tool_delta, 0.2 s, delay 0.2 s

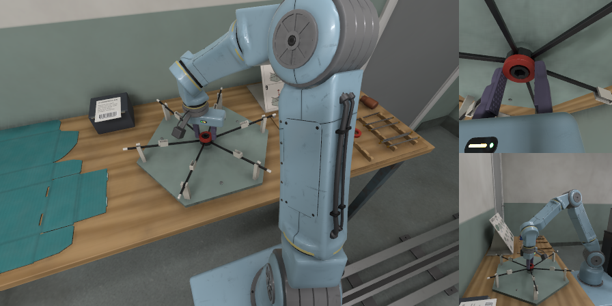R -90 459 484, 0 100 1, -98 -1 18, 39. Base. Camera 1267, 0 75 66, 100 0 0

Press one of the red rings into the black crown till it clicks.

R500500497500500500461 B500500500
